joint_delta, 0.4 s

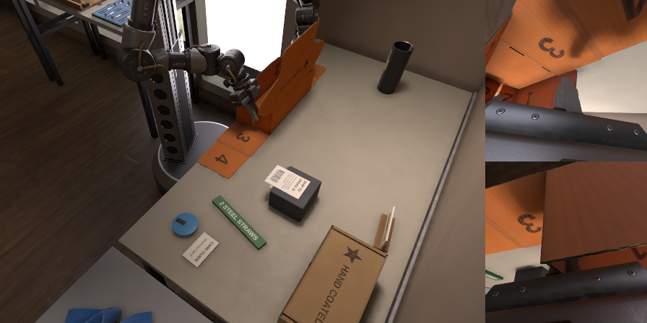R joints -19 23 -29 114 39 -65 21, 338 -309 64, 45 -18 -88, 38 92 0, 2. L joints 31 14 -54 73 -49 -27 28, 488 -1 68, 15 -57 -81, 97 26 0, 0. Torso joints 930. Base. Camera 463 -1210 884, -12 64 -76, 98 20 1

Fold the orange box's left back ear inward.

R497499504490486515511498 L631378430115474710292500 B500500500
